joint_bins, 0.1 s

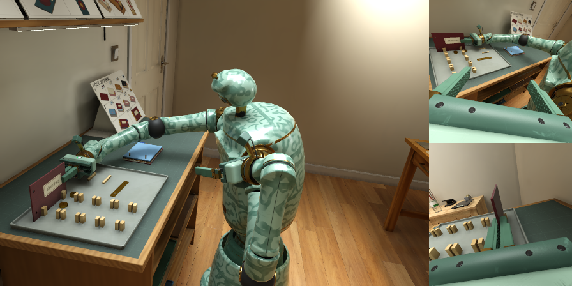R joints 96 14 -91 51 -4 37 -115, 748 53 73, 36 93 -4, 93 -36 0, 3. L joints 38 47 63 137 -92 130 -41, 301 308 245, 46 -83 -32, -87 -49 1, 110. Torso joints 163. Base. Camera 519 1095 632, -23 -90 -37, -97 21 11

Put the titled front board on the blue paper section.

133 130 125 132 132 125 131 0 128 128 128 128 128 128 128 255 128 128 128 128
